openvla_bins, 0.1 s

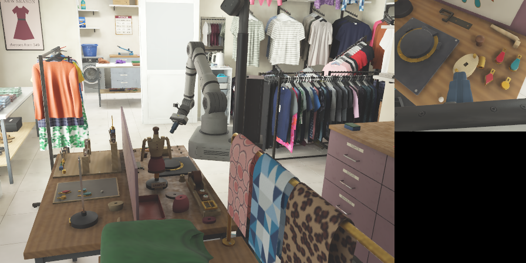R -160 -1 2206, -45 83 -33, -78 -19 59, 0. Base. Camera 786, 2 -96 -29

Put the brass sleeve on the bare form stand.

124 130 127 128 130 116 76 128 128 128
